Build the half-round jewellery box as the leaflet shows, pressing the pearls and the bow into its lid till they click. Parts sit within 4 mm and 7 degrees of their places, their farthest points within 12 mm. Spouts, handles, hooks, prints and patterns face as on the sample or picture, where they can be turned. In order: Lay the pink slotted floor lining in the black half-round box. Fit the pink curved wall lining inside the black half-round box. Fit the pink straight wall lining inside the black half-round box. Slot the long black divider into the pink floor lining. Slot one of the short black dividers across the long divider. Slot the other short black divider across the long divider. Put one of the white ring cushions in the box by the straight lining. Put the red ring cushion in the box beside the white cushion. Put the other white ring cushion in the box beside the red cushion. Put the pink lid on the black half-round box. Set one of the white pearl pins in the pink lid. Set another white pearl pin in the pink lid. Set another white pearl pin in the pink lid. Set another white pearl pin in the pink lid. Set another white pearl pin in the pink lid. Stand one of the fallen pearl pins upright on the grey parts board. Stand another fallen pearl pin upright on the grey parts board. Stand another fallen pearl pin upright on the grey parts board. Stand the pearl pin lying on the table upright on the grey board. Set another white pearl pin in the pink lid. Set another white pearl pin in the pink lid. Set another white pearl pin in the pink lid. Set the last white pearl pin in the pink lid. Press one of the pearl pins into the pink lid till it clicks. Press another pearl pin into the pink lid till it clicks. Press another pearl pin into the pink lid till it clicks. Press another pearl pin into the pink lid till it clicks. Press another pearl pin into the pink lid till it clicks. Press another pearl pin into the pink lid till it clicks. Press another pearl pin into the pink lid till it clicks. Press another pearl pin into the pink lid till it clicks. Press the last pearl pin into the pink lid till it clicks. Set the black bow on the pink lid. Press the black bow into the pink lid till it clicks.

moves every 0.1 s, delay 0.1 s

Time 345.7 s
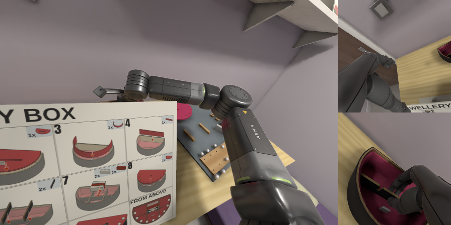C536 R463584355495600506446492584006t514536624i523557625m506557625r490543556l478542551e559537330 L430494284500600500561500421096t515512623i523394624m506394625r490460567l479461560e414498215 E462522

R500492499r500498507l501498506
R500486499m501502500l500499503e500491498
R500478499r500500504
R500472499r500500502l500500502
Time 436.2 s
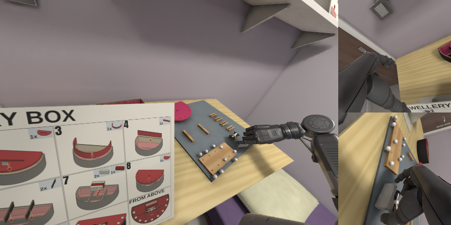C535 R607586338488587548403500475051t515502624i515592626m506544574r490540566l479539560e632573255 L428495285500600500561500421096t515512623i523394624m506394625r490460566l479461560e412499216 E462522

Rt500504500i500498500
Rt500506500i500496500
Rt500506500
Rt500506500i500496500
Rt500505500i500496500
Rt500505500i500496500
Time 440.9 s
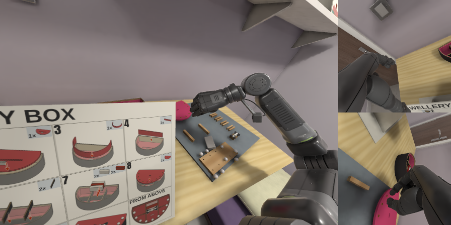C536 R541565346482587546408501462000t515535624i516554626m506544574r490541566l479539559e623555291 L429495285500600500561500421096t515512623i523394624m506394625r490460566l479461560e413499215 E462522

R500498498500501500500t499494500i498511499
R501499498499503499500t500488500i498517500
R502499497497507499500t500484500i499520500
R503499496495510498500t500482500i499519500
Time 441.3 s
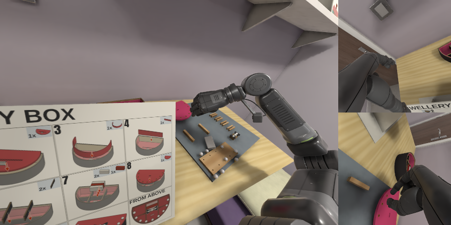C536 R542565346483587546407501463006t515531624i516561625m506544575r490541566l479539559e623555291 L429495285500600500561500421096t515512623i523394624m506394625r490460566l479461560e413499215 E462522

R504499496494513498500t500482500i500519500
R506500496492515498500t500482500i500518500
R506500495491517499500t500486500i500513500
R507500495491517499500
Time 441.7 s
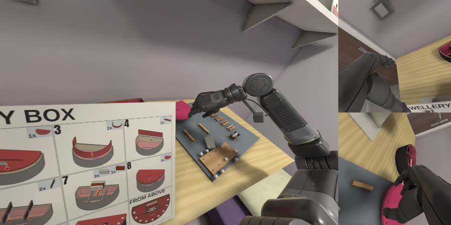C536 R544566345493591540402501480040t515510625i515585625m506544575r490541566l479539559e623555291 L429495285500600500561500421096t515512623i523394624m506394625r490460566l479461560e413499215 E462522

R507500495491518499500i500503500
R507500495491518500500
R507500495491518501500
R507500495491518501500
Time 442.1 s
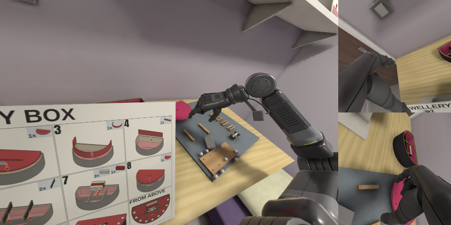C536 R547567343503596527400501508052t515501624i515592625m506544575r490541566l479539559e624555289 L429495285500600500561500421096t515512623i523394624m506394625r490460566l479461560e413499215 E462522

R507500495491518502500
R508500495491518502500
R508500495491518503500e503505495
R508501495491517504500e503504493
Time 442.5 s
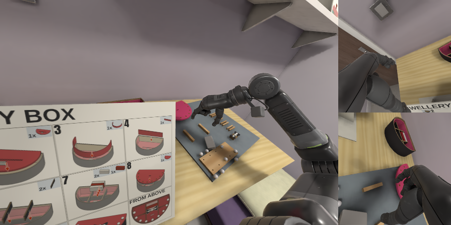C536 R550567341505599514405501530052t515501624i515592625m506544575r490541566l479539559e625555287 L429495285500600500561500421096t515512623i523394624m506394625r490460566l479461560e413499215 E462522

R508501495492517504500e504502491
R509501495492517504500e504503491
R509500495492518505500e504503490
R509500495492518506500
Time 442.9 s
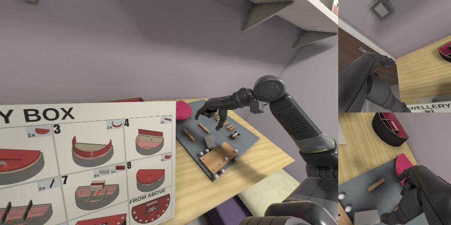C536 R554568339502600501415501552052t515501624i515592625m506544575r490541566l479539559e627556284 L429494285500600500561500421096t515512623i523394624m506394625r490460566l479461560e413498215 E462522

R509501495493518506500
R508501495494518506500
R509501495494518507500
R509501494494518507500
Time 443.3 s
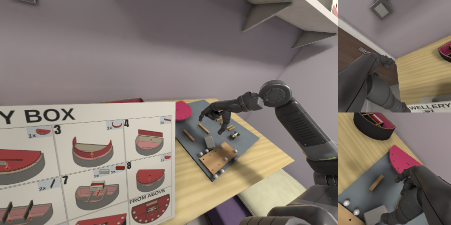C536 R557569337492599491431501572052t515501624i515592625m506544575r490541566l479539559e629557278 L429495285500600500561500421096t515512623i523394624m506394625r490460566l479461560e412499215 E462522

R510501494495518508500
R510501494495518508500
R510501494496518508500e504508480
R509501494496517508500
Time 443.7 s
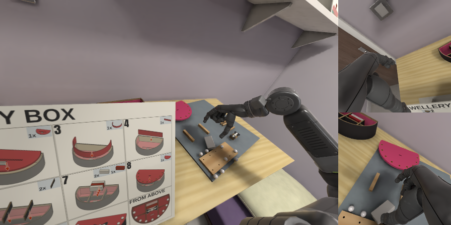C536 R560570335478597487451501587052t515501624i515592625m506544575r490541566l479539559e632558270 L429495285500600500561500421096t515512623i523394624m506394625r490460566l479461560e412499215 E462522

R509501493497517509500
R510501493497518509500
R509502493498518509500
R509503493499517509500
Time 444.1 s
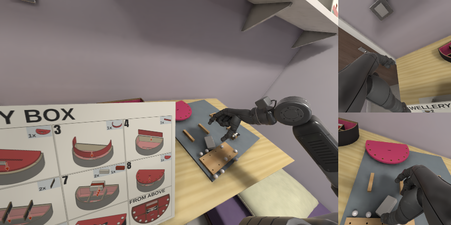C536 R564571333464593490474501597052t515501624i515592625m506544575r490541566l479539559e633561260 L429495285500600500561500421096t515512623i523394624m506394625r490460566l479461560e412499215 E462522

R508504493499515508500
R506506494500512507500
R503509496500508504500e499508485
R502511498e499507491
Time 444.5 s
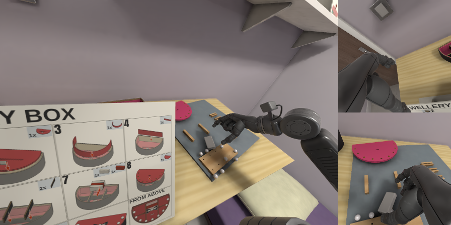C536 R567573331452588497496501600052t515501624i515592625m506544575r490541566l479539559e633564250 L429495285500600500561500421096t515512623i523394624m506394625r490460566l479461560e412499216 E462522

R501508499
hold
hold
hold
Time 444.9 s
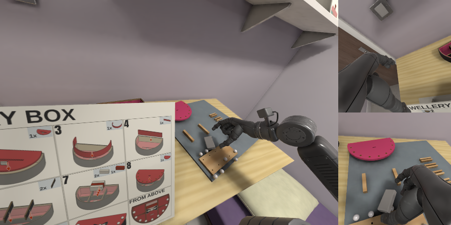C535 R567577331450587499499501600052t515501624i515592625m506544575r490541566l479539559e633566248 L429495285500600500561500421096t515512623i523394624m506394625r490460566l479461560e412499216 E462522

R499502500500500499500
R499507501500500498500
R500512501501500497500
R500516501501500497500
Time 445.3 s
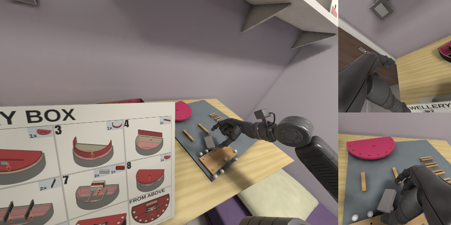C535 R567579332452588499499501600052t515501624i515592625m506544575r490541566l479539559e633566248 L429495285500600500561500421096t515512623i523394624m506394625r490460566l479461560e412499216 E462522

R500515501501500497500
R500513500
R500510499e499504497
R500508499e499505497
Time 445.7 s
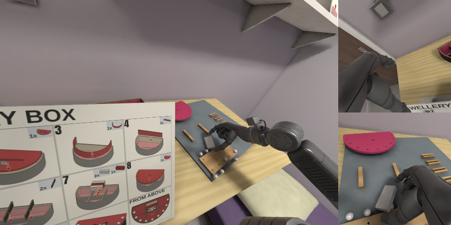C535 R567586332455589500499500600052t515501624i515592625m506544575r490541566l479539559e633565246 L429495285500600500561500421096t515512623i523394624m506394625r490460566l479461560e412499216 E462522

hold
hold
hold
hold
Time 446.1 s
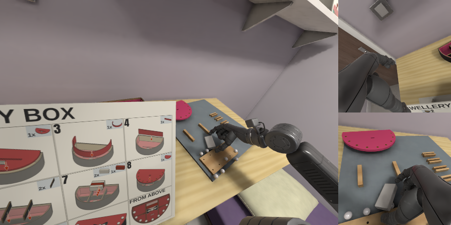C536 R567587332455589500499500600052t515501624i515592625m506544575r490541566l479539559e633566245 L429494285500600500561500421096t515512623i523394624m506394625r490460566l479461560e413498216 E462522

hold
Rt500505500i500495500
hold
Ri500495500
Rt500504500i500495500
Rt500504500i500495500
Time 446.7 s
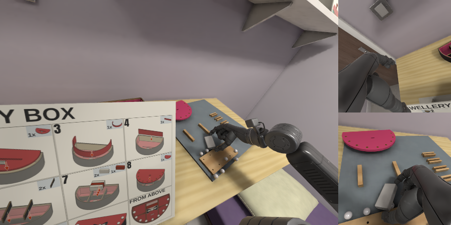C536 R567587332455589500499500600045t515506624i515587625m506544575r490541566l479539559e633566245 L429494285500600500561500421096t515512623i523394624m506394625r490460566l479461560e413499216 E462522

Rt500504500i500495500
Rt500504500i500495500
Rt500501500i500498500
Rt500506500i500494500m500500498r500500498l500500499
Rt501508500i501492500m500500497r500500497l500500497
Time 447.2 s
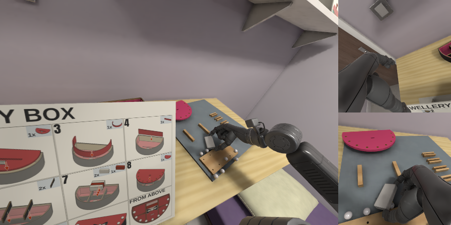C536 R567587332455589500499500600040t515508624i515583625m506544575r490541566l479539559e633566245 L429494285500600500561500421096t515512623i523394624m506394625r490460566l479461560e413499216 E462522

Rm500500497
Rt500509499i500491499m500500497r500500497l501500497
Rt500508499i500492499m500500497r500500497l501501498
Rt499501500i499497500m500500503r500500503l500500503
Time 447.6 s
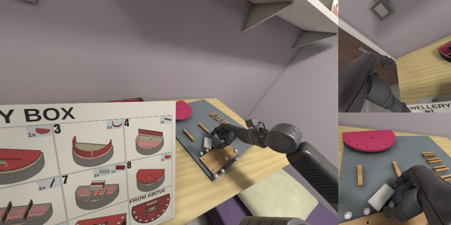C536 R567587332455589500499500600025t515518624i516572625m506544571r490540562l479539556e633566245 L429494285500600500561500421096t515512623i523394624m506394625r490460566l479461560e413499216 E462522

Rt500502501i500498501
Rt500502501i500498501m500500504r500500504
Rt500504500i500496500
Rt500506500i500494500
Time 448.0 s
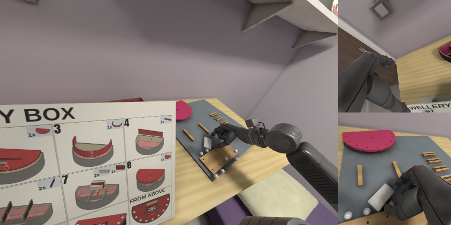C536 R567587332455589500499500600021t515521625i516570626m506544574r490540565l478539559e633566245 L429494285500600500561500421096t515512623i523394624m506394625r490460566l479461560e413499216 E462522

Rt500506500i500494500
Ri500495500
Rt500505500i500494500
Rt499505500i500494500
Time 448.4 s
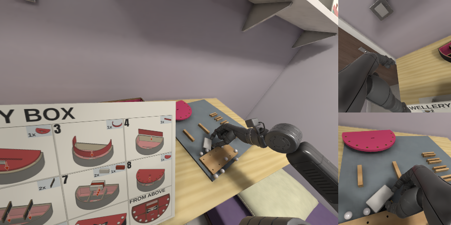C536 R567587332455589500499500600011t515527625i516563626m506544574r490540566l478539559e633566245 L429494285500600500561500421096t515512623i523394624m506394625r490460566l479461560e413499216 E462522

Rt499505500i500494500
Rt500505500i500499500
Rt500505500
Rt500506500
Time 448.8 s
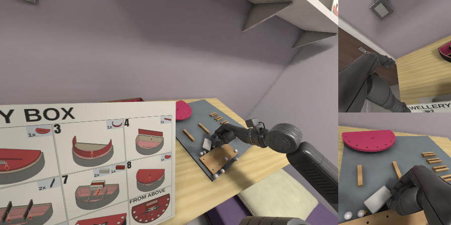C536 R567587332455589500499500600003t515533625i516558626m506544574r490540566l478539559e633566245 L429494285500600500561500421096t515512623i523394624m506394625r490460566l479461560e413499216 E462522

Rt500506500
Rt500506500
Rt500503499i500498499
Rt500505498i501492498m500500499r500500499
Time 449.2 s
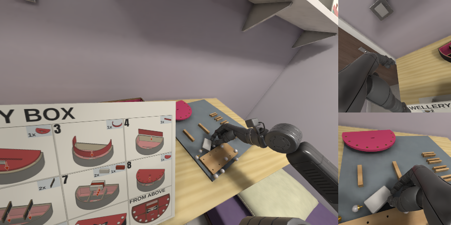C536 R567587332455589500499500600000t515540625i516559626m506544574r490540566l478539559e633566245 L429494285500600500561500421096t515512623i523394624m506394625r490460566l479461560e413499216 E462522

Rt501507497i502490497m500500497r500500497l501500497
Rt501507498i502491498
Rt500502499i500497499m500500497r500500497
Rm500500497r500500497l500500498
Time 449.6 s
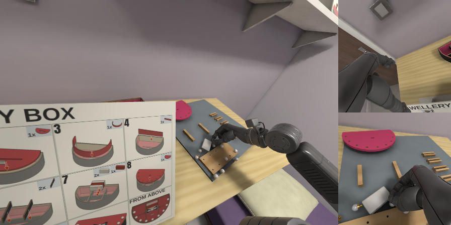C536 R567587332455589500499500600000t515543624i517554625m506544571r490540563l479539557e633566245 L429494285500600500561500421096t515512623i523394624m506394625r490460566l479461560e413498216 E462522

Rm500500497l500501498
Rr500501498
hold
Rt500498501i500502501m500499502r500500502l500499502
